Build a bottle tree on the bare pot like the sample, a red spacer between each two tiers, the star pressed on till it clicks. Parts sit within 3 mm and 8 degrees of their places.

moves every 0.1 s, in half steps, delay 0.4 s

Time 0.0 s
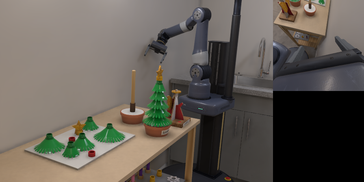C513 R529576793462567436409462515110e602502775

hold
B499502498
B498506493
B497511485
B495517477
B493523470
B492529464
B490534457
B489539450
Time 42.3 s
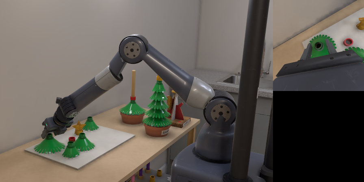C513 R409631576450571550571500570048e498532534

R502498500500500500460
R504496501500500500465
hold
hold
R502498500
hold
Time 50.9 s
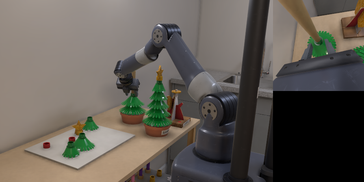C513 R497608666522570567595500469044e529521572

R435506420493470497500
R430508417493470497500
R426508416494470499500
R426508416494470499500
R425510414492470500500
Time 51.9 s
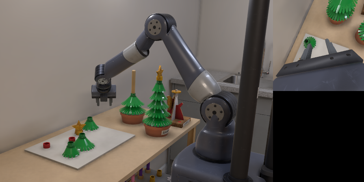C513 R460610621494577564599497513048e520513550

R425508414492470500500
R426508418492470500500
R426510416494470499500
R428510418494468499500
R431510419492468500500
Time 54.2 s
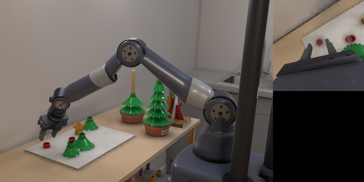C513 R407633573463585537571500571048e497535536

R498514502
R495528505
R494534508
R494532510
R497526507
R499516504
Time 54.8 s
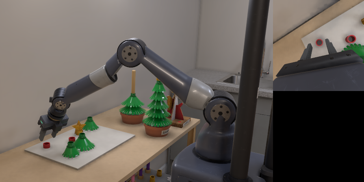C513 R407636574463585537571500570048e495538536

R500506502
hold
hold
R502498502500500500460
R502498502500500500460
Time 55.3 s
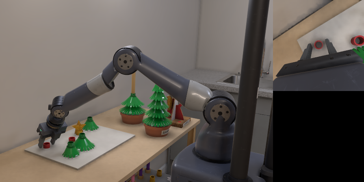C513 R405643576463585537571500570048e493543537

R502498500500500500460
R502498500500500500465
hold
hold
hold
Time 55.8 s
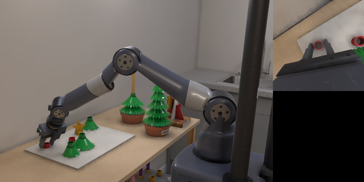C513 R405643576463585538571500570030e493543538

hold
R502476502
R502450502
R505424503
R510410508
R519402520
R532408534500502500500
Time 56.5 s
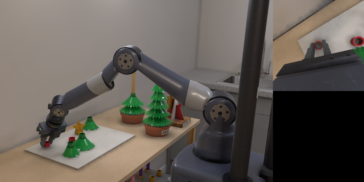C513 R405638576463585538571500571028e494540537

R541424544500514500500
R548442551500526500500
R559452563500530500500
R570456573500528500500
R570456576500528500500
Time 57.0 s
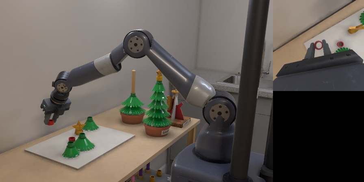C513 R411615582464585539574500568028e504525539

R572456576500528500500
R572456576502528500500
R572458576502526500500
R572458576500526498500
R572456576500528500500
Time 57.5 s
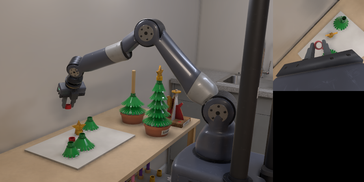C513 R429603601476585547589501545028e514516544

R572456576500528500500
R572456574500526500500
R570458575500526500500
R570456576502526500500
R572458574502526498500
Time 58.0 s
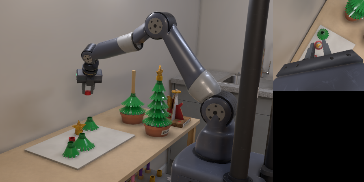C513 R449591621488585552598500521028e523511550

R572458574500528500500
R570458575500528500500
R570458575502526500500
R570460573502526500500
R569460571500528500500
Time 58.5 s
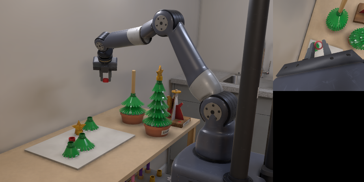C513 R469580641502585553600500496028e530510557

R565466570500524500500
R560476566500516500500
R558484569
R553492564502502500500
R540506549
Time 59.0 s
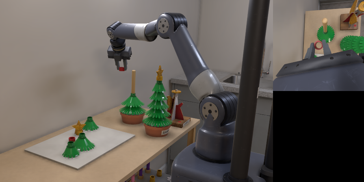C513 R487570660514585551596500472028e533513566

R523516528
R510516510
R504510501
R502504498
hold
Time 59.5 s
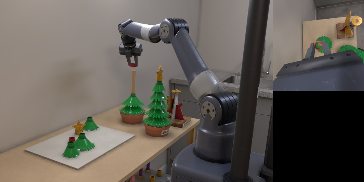C513 R499570675516585550595500469028e536518575

hold
hold
hold
hold
R502498498
hold
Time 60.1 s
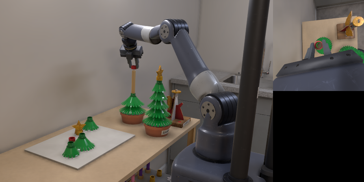C513 R500571675516585551595500469028e536518575

hold
R499504496
R499508496
R502516498
R502522498
R502536498
R502550498
R502562498
R502570498
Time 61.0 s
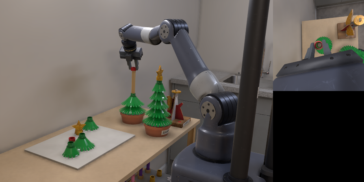C513 R500575675517585551595500469028e536518575

R502576498
R501574496
R501562496
R502550498
R502534498
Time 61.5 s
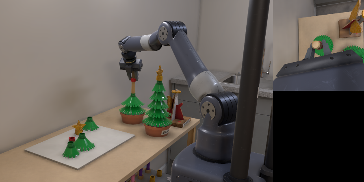C513 R500592675517585551595500469028e535521577

R501518496
R501506496
hold
hold
R502500498498500500516
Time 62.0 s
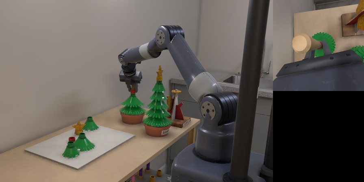C513 R500605675516585551595500469028e533524579

hold
hold
hold
hold
hold
hold
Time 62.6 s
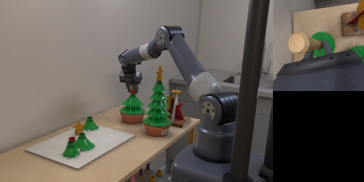C513 R499605674516585550595500469042e533525579

R502498498
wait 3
R495494477
R487492452
R479488427
R474486412500500500504
R467488407500494500500
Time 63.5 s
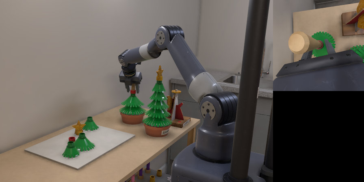C513 R499605674516585550595500469044e533523578

R465494409500486500500
R461498410500476500500
R457500409500468500500
R454502404498464500500
R451504400498466500500
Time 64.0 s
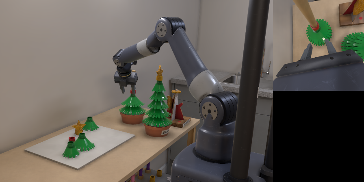C513 R491603653514585551596500472048e532513565

R451504400500466500500
R451504400500466500500
R451504398498466500500
R449504399498466500500
R449504399498464500500
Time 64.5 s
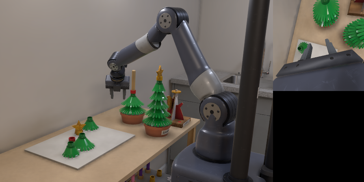C513 R478603627499585553600500502048e532505551

R451504400500464500500
R453504402500466500500
R452506406498466500500
R458512423498466500500
R465522442498468500500
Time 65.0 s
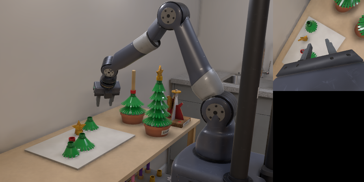C513 R463605600482585550594500535048e532502540

R468546460498480500500
R470566474
R475562489
R486546501
R495528505
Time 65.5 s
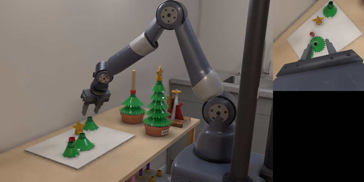C513 R450609579468585542579500561048e527504535

R501514504
R503504503
R502500502
hold
hold
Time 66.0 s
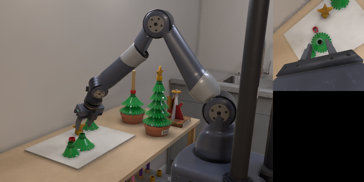C513 R445622578467585541578500562048e518510536

hold
hold
R503498503
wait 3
R501514504
R497528507
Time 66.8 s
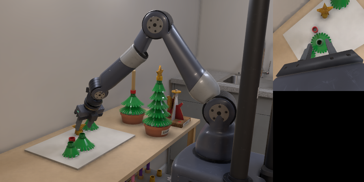C513 R445623578467585541578500562048e518510537

R494536510
R494536510
R497528507
R499516504
R500508502
hold
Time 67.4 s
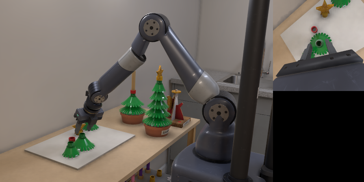C513 R444629580468585541578500562048e513515539

hold
R502498500500500500460
R502498500500500500460
R502498500500500502460
R502498502500500502466
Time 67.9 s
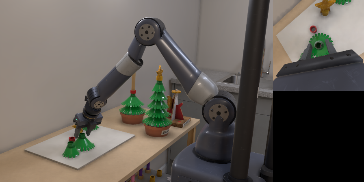C513 R443633581467585541578500562048e512517539

hold
hold
R502498500
hold
hold
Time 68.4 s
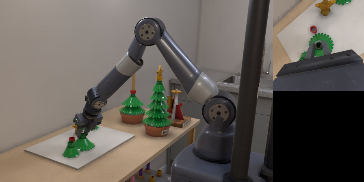C513 R443633581467585542578500562025e512517540

R502476500
R502450502
R505424503
R506408509
R513402522
R522402536500502500500
R527420545500514500500
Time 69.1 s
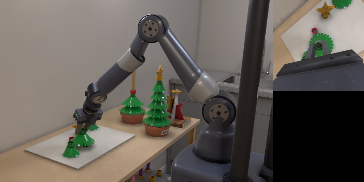C513 R443623581467585542578500562025e517512538

R530436551500528500500
R537444563502534498500
R546444578502534500500
R550442585500534500500
R550444585500534500500
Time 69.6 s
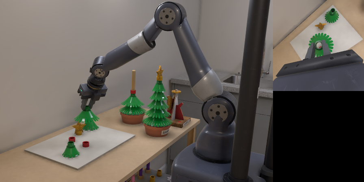C513 R449600590471585544585501553025e530502538

R550442585502534500500
R551442583502532500500
R551442583500532500500
R549444583500532500500
R549444583502532500500
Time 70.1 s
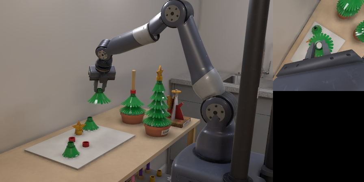C513 R462585612487585551597500524025e536501542

R549442583502532500500
R551442583500532498500
R549446581500532498500
R546454578502530500500
R543462574502528500500
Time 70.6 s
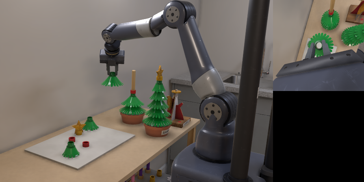C513 R476569634503585553600500494025e538502550

R547472582502516500500
R549482591502506500500
R549494590
R543506583
R532528560
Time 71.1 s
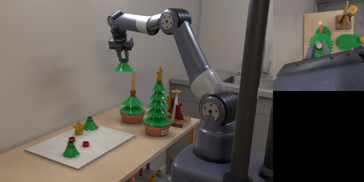C513 R489558656516585550595500470025e535510563

R518548535
R509550512
R504542501
R502526498
R502514498
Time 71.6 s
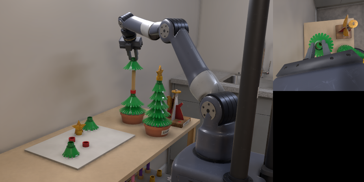C513 R499563674517585550595500469025e536518575

R502504498
hold
R502498498
hold
hold
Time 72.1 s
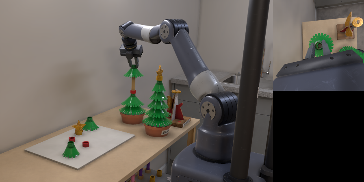C513 R500570675517585551595500469025e536518575

hold
R502498498
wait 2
R502504498
R501510496
R502514498
R502520498
R503530497
R502542498
R502554498
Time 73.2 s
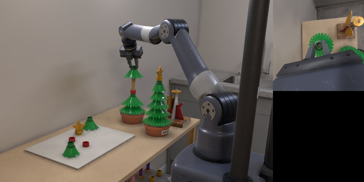C513 R499572675517585551595500469025e536518575

R502562498
R502566498
R502566498
R502556498
R502540498
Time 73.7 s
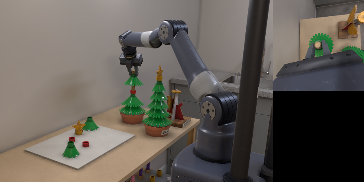C513 R500585675517584551595500469025e536519576

R501526496
R501516496
hold
R502500498
hold
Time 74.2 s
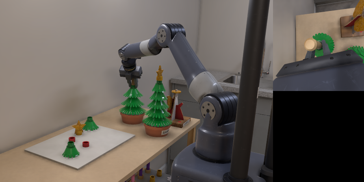C513 R500599675517584551595500469025e534523578

hold
R502500498498500500519
hold
R502498498
hold
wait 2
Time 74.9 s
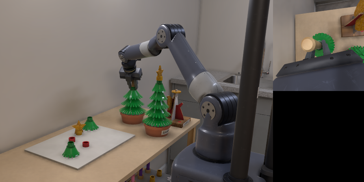C513 R500600675516585550595500469032e534523579

R495494477
R487490452
R478488427
R472490412500500500504
R463496410500494500500
R456502415500486500500
